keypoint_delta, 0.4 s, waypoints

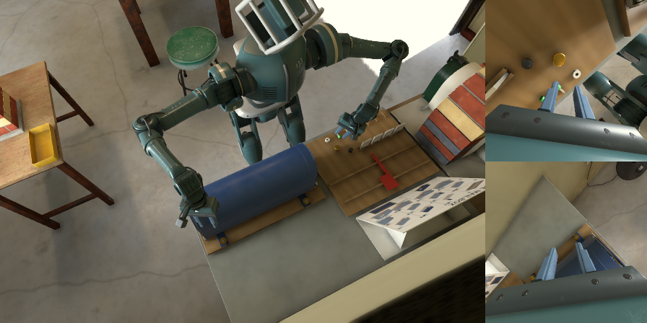R -198 956 296, 12 96 -26, -98 16 12, 36. L 350 1192 775, -28 95 14, -84 -31 45, 29. Base. Camera 2023, -8 87 48, 100 9 0

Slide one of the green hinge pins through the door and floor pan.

R500500499501500502501500502 L494516509556511527529500503 B500500500
